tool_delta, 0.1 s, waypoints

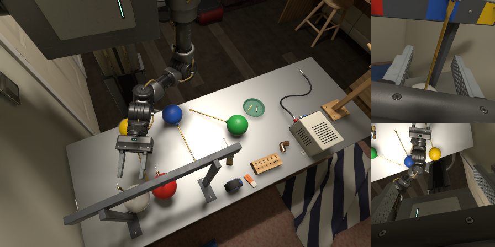R -216 143 239, 0 100 0, -96 0 -29, 110. L -157 641 139, -6 11 -99, -100 0 6, 56. Camera 915, 2 90 44, 100 -2 0

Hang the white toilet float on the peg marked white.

R499500500500500500500 L508507503495500501500
